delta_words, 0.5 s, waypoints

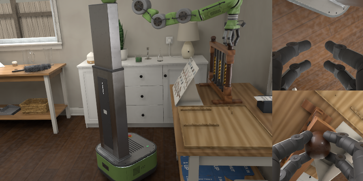R 594 237 1570, -1 100 0, -82 0 -57, 15, tips 20 -14 145, 18 16 145, -18 18 146, -18 -17 146. L -277 795 2163, -26 93 -24, -46 -34 -82, 20, tips 18 18 146, 18 -18 146, -18 -18 146, -18 18 146. Base. Camera 1402, -2 31 95, 100 5 0

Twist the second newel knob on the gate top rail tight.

R up 1 away 1 tipnear 1 cw 64 close 15t498523488i501466481m501464480r501536480 L right 0 tipaway 0t500500500i500500500m500500500r500500500 B500500500
